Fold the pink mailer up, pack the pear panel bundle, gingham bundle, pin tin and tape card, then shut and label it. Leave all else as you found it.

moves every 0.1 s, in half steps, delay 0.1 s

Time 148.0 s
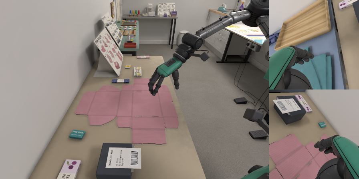C533 R534588393499600500407500463096t515488623i521606624m504606625r487607622l472604602e630517435 L549593284499600500593501536096t515512623i521394624m504394625r487393622l472396602e623607268

hold
R502492501e503504508 L500492500e502494505
R502474501e505506518 L502474501e508478517
R502458501499500502500e503494521 L504456502499500502500e513460524
R502454501e500482520 L504452502e515452525
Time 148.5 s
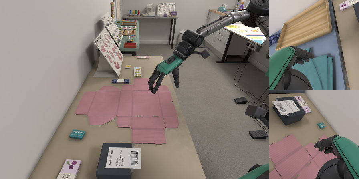C533 R534584393499600500407499463096t515488623i521606624m504606625r487607622l472604602e631518437 L549589284499600500593501536096t515512623i521394624m504394625r487393622l472396602e623605269

R502458501e495478515 L502460501e516454523
R499472497e492480512 L498474499e517464521
R497490496501500498500e492492507 L496492498501500498500e511482519
Le504498511
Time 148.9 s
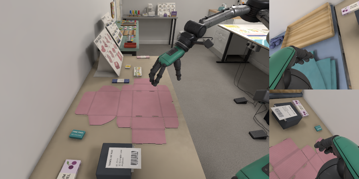C533 R534577393499600500407499464096t515488623i521606624m504606625r487607622l472604602e631514440 L549581284499600500593501536096t515512623i521394624m504394625r487393622l472396602e626596274

hold
hold
hold
R502498501
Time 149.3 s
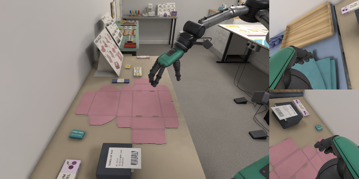C533 R533577393500600500407500464096t515488623i521606624m504606625r487607622l472604602e630515441 L549582284500600500593500536096t515512623i521394624m504394625r487393622l472396602e627595276

B500497498
B501491495
B502483491
B503476487
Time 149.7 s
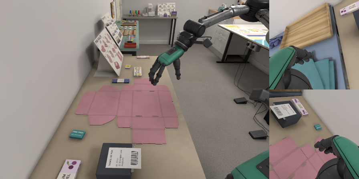C533 R533577396499600500407500464096t515488623i521606624m504606625r487607622l472604602e630514442 L548581287499600500594501535096t515512623i521394624m504394625r487393622l472396602e626595278

B503469483
B504463479
B504457476
B504452473
